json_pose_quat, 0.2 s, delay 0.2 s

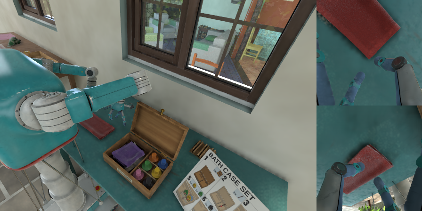R 394 -79 106, -31 13 -94, -95 -2 31, 27, tips 0 -20 123, 96 0 108, 0 20 123, -93 0 112. L 396 164 103, -30 -13 -94, -95 1 30, 27, tips 0 20 123, 96 0 108, 0 -20 123, -96 0 109. Base. Camera -80 -699 811, 67 42 -61, 59 -80 10
{"right": {"position": [0.394, -0.079, 0.106], "rotation": [0.062, 0.697, -0.697, -0.157], "gripper": 0.027, "thumb": [0.000, -0.020, 0.123], "index": [0.096, 0.000, 0.108], "middle": [0.000, 0.020, 0.123], "ring": [-0.093, 0.000, 0.112]}, "left": {"position": [0.396, 0.164, 0.103], "rotation": [0.154, 0.699, -0.695, -0.063], "gripper": 0.027, "thumb": [0.000, 0.020, 0.123], "index": [0.096, 0.000, 0.108], "middle": [0.000, -0.020, 0.123], "ring": [-0.096, 0.000, 0.109]}, "base": [0.000, 0.000, 0.000]}

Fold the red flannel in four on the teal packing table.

{"right": {"position": [0.389, -0.085, 0.112], "rotation": [0.053, 0.727, -0.669, -0.147], "thumb": [0.000, -0.021, 0.123], "index": [0.096, 0.000, 0.109], "ring": [-0.095, 0.000, 0.110]}, "left": {"position": [0.393, 0.158, 0.103], "rotation": [0.141, 0.732, -0.663, -0.066], "gripper": 0.041, "thumb": [0.000, 0.027, 0.123], "index": [0.097, 0.000, 0.108], "middle": [0.000, -0.027, 0.123]}}
